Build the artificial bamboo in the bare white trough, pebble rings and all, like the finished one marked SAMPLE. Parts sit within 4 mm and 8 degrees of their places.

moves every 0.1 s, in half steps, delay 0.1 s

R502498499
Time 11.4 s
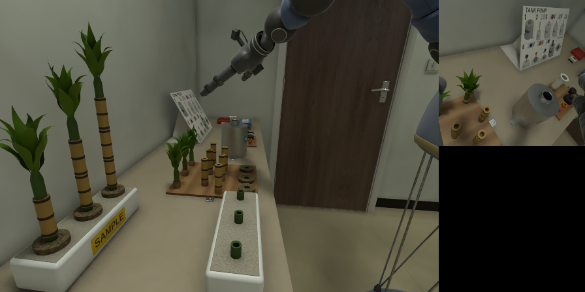C517 R507508445454550573570469565152t500408677i515590678m485590678e589385441

B496502504
B485507513
R504496494 B471513524
B459519535
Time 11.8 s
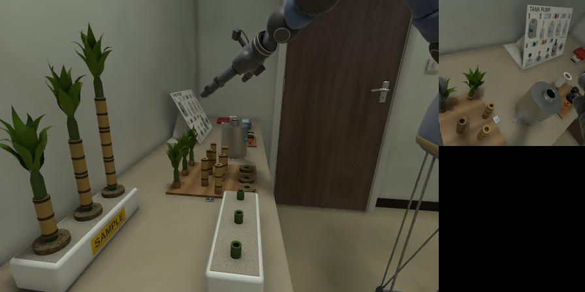C517 R508509439452551572568469567152t500408677i515590678m485590678e590385438

B451522542
B447523545
B449522544
B456520538
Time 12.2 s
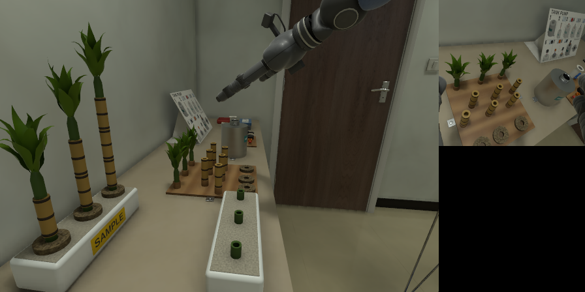C517 R522508395443550565558469575152t500408677i515590678m485590678e603385404

B468515527
B482508515
hold
hold
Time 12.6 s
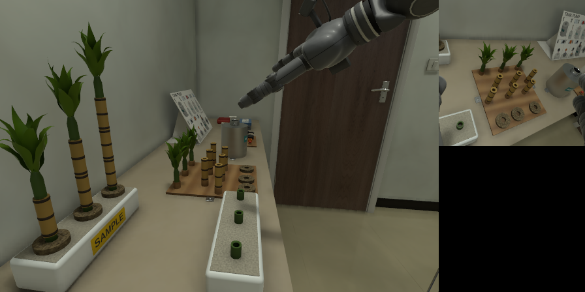C517 R528508379440550562554469578152t500408677i515590678m485590678e608385392

hold
hold
R507494497500500500500t500501500i500499500m500499500
R505504513497498497500t500509500i500491500m500491500e504492511
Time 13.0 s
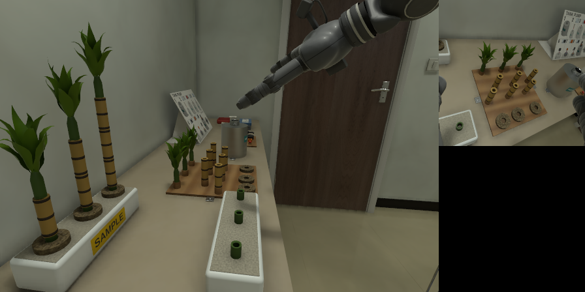C517 R528508380440550562554469578152t500408677i515590678m485590678e609385393

R503512533494498491500t500512500i500488500m500488500e503486535
R503518555490496485500t500511500i500489500m500489500e496486581
R502524570484494481500t500509499i500490499m500490499e491488624
R504526580480492476500t500507500i500489500m500489500
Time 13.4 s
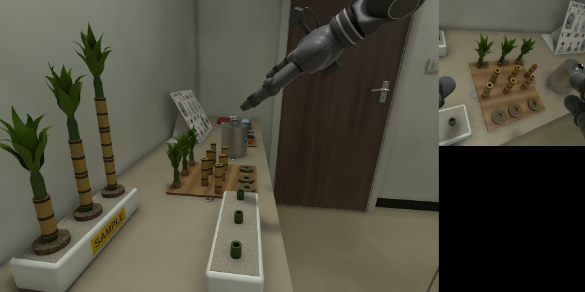C517 R528512388442558558550469581134t500421677i515577679m485577679e609382400

R503526578479492474500t500506500i500489500m500489500
R504526574478490472500t500506500i500489500m500489500
R502526570478490472500t500507500i500489500m500489500
R501524566478490472500t500507500i500489500m500489500e512518648
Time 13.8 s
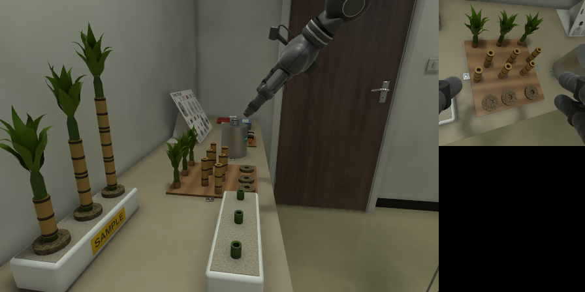C517 R528519406453577543538474589110t500430677i515562678m485562678e610382440

R500524565478492472500t500508500i500489500m500489500e515524636
R500524565477492470500t500508500i500489500m500489500e518532631
R501524566478492472500t500509500i500488500m500488500e517542629
R501522566478490472500t500509500i500489500m500489500e510566638
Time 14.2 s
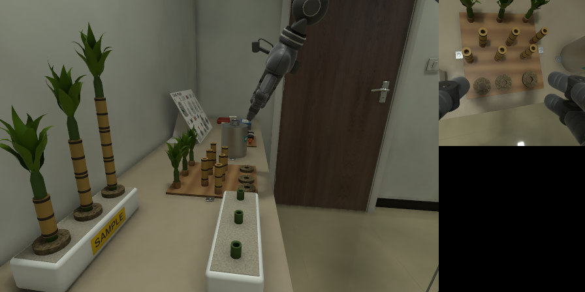C517 R528524418466589529529480594091t500438677i515551678m485551678e613385460

R500524569478490472500t500509500i500495500m500495500e504592645
R500526575478492472500t500509500i500496500m500496500e502608641
R500528575479492474500t500511500e506594612
R502528575481492475500t500501500i500497500m500497500
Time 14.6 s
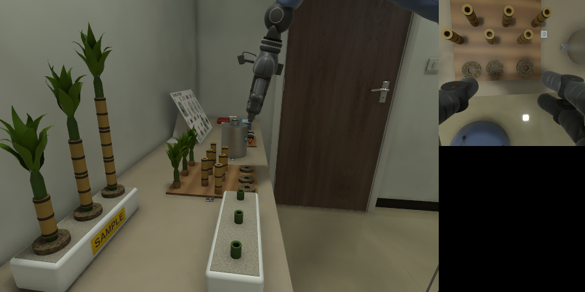C517 R528531435486598511519492598070t500451677i515543678m485543678e616405494

R504526569484494476500t500508499i500491499m500491499
R504520559487496484500t500501500i500499500m500499500
R504516543491496488500t500510499i500495499m500495499
R503508525t500502500i500504500m500504500
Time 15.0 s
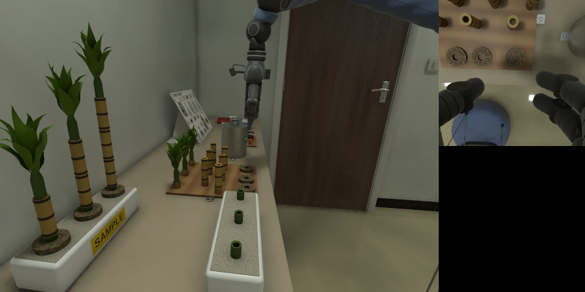C517 R529536448499600500514500599060t500456677i515539678m485539678e618413503

Ri500503500m500503500
hold
hold
hold
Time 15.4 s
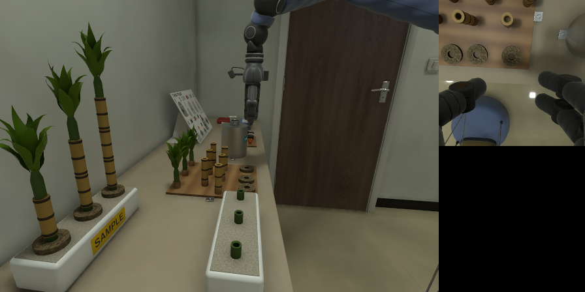C517 R529537449499600500514500599061t500457677i515541678m485541678e618413504

hold
R503496497
R502494495
hold
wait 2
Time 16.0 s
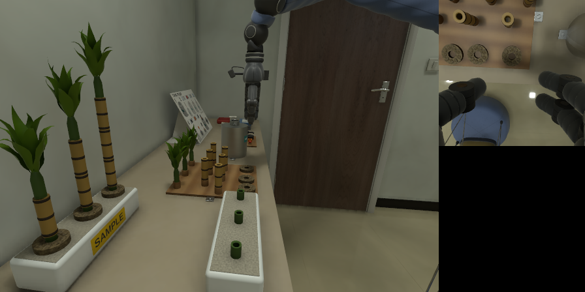C517 R529537448499600500514500599061t500457677i515541678m485541678e618413504

R501500497
R501508497e497514497
R503522497e497528497
R503536497e497544499
R502546499e496554501
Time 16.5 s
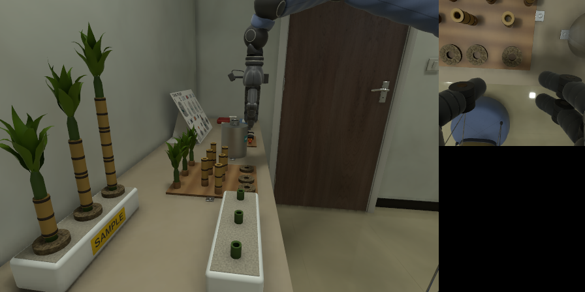C517 R530540448500600500514500599061t500457677i515541678m485541678e618415503

R502554499e494560502
R501552497e494556500
R501544497e496552500
R503538497e497548499
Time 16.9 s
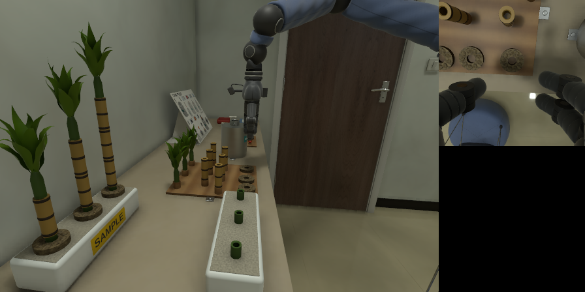C517 R529552448500600500514500599061t500457677i515541678m485541678e618425503

R503540497e496550501
R501538497e496548500
R502540499e496548500
R502540499e497548499
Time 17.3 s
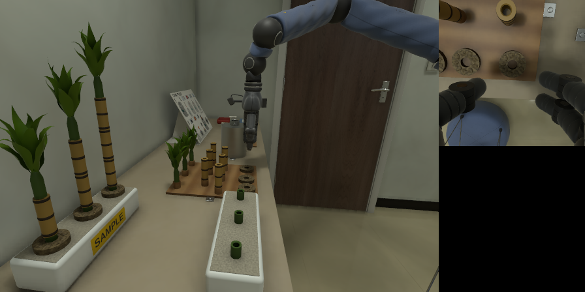C517 R529562448500600500514500599061t500457677i515541678m485541678e618437503

R501540497e496550501
R501538497e496548500
R501532497e497544499
R502522499e501536497
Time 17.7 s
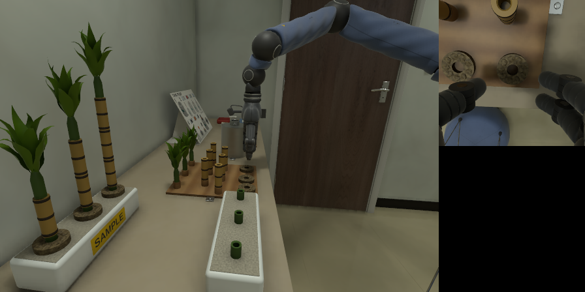C517 R529569448500600500514500599061t500457677i515541678m485541678e618443503

hold
hold
hold
R503500497
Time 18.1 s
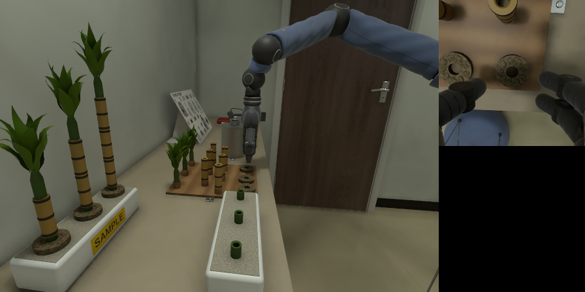C517 R530571448499600500514500599061t500457677i515541678m485541678e618447503

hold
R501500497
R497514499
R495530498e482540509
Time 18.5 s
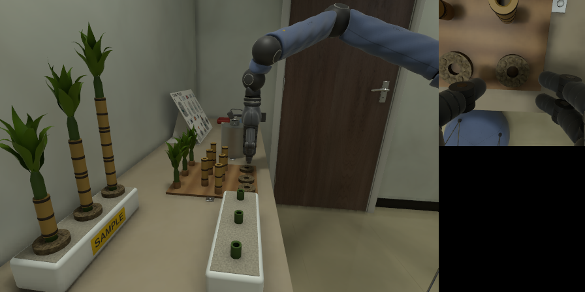C517 R529572448499600500514500599061t500457677i515541678m485541678e618447503

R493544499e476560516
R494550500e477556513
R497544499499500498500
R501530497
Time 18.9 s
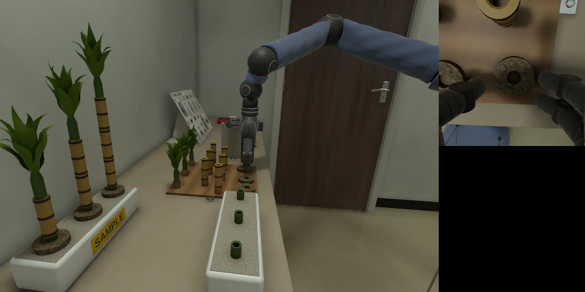C517 R528581448500600500514500599061t500457677i515541678m485541678e615456505

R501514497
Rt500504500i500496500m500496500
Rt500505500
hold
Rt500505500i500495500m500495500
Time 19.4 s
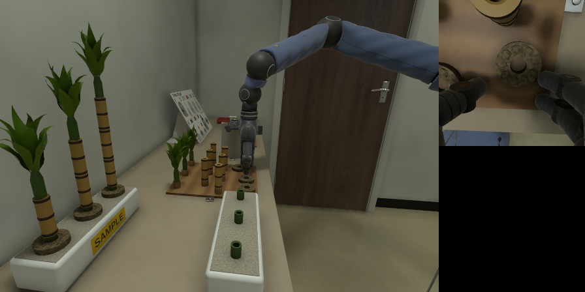C517 R528583448500600500514500599059t500459677i515540678m485540678e613458505

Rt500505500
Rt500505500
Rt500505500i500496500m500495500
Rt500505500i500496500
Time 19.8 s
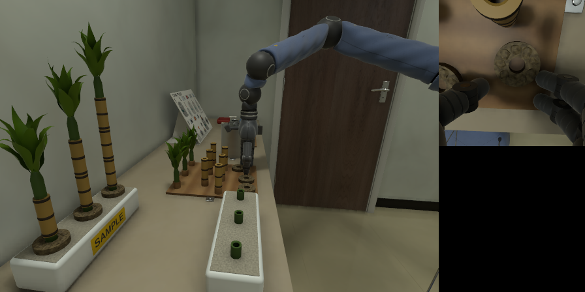C517 R528583448500600500514500599054t500461677i515538678m485538678e613458505

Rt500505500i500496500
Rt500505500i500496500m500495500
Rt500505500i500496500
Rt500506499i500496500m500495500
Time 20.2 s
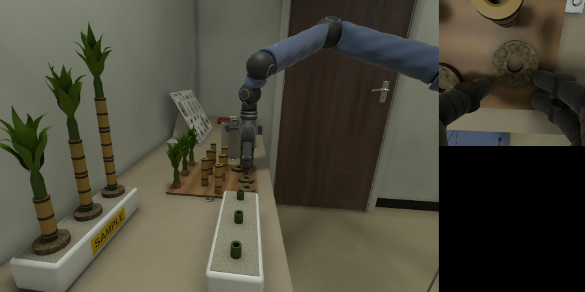C517 R528583448500600500514500599049t500464677i515534678m485535678e613458505

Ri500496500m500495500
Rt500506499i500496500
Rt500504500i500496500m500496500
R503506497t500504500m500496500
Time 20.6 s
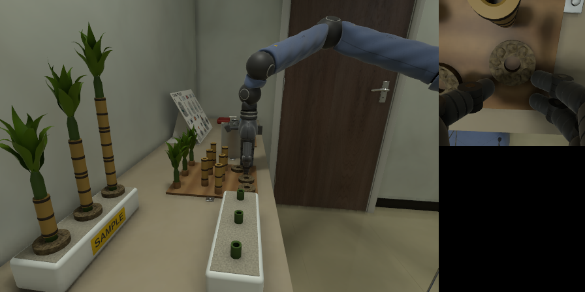C517 R528583448500600500514500599041t500468676i515531678m485532678e613458505

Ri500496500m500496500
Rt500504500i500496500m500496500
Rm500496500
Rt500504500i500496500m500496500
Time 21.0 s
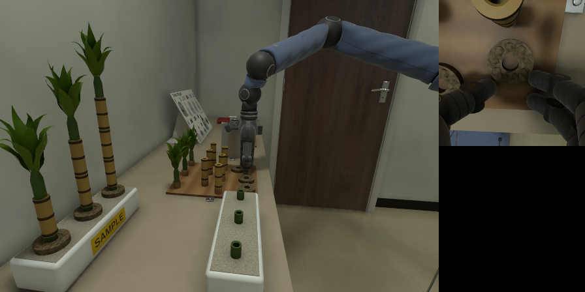C517 R528583448500600500514500599036t500470676i515528678m485529678e613458505

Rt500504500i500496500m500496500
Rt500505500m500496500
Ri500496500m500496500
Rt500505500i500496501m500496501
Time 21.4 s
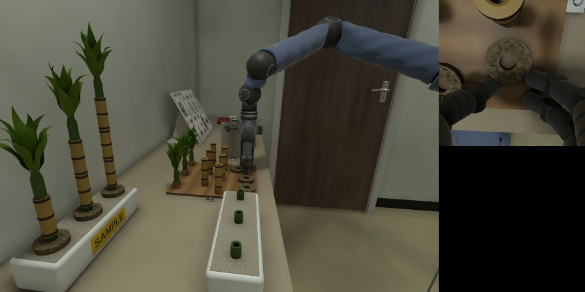C517 R528583448500600499514501599031t500471677i515525678m485525678e613458506

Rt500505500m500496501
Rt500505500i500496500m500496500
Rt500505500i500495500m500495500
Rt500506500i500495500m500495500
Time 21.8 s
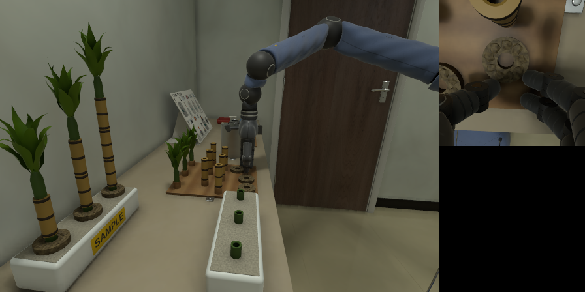C517 R528583448500600499514500599024t500475677i515522678m485521678e614458506

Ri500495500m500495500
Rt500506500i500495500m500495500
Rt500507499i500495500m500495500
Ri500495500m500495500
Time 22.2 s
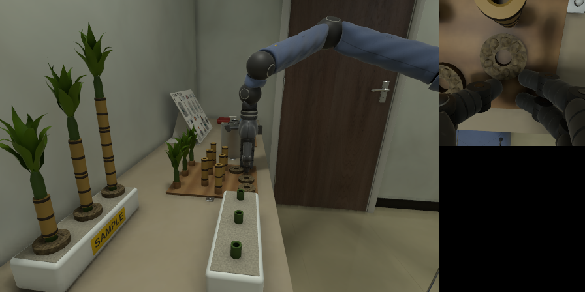C517 R528583448500600499514501599014t500478677i515516678m485514678e614458506

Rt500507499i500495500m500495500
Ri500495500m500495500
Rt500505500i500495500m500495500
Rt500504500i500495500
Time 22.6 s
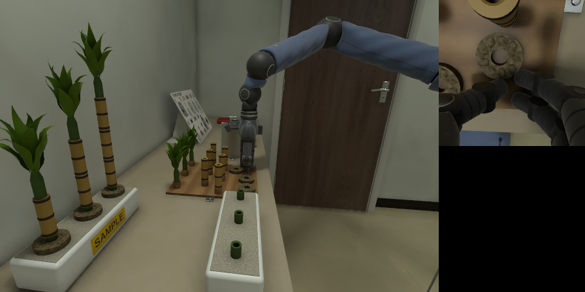C517 R528583448500600500514500599003t500484676i515511678m485509678e614458506

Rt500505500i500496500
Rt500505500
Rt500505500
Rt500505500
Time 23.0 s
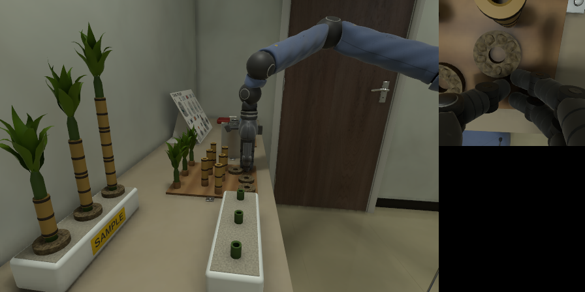C517 R528583448500600499514501599000t500487677i515507678m485507678e613458506

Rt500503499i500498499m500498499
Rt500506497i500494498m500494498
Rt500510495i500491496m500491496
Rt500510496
